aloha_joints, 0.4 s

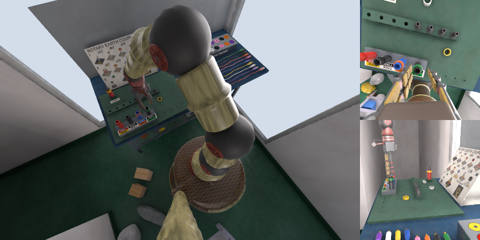R joints -15 7 31 102 0 39 -1, 515 132 1004, 1 1 -100, 27 -96 0, 47. Torso joints 268. Camera 29 165 1736, 36 -20 -91, -48 -88 0
[-0.261, 0.124, 0.533, 1.782, 0.007, 0.689, -0.014, 0.35, 0.268]

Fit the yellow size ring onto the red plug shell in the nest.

[-0.126, 0.194, 0.507, 1.694, -0.001, 0.741, -0.012, 0.35, 0.268]
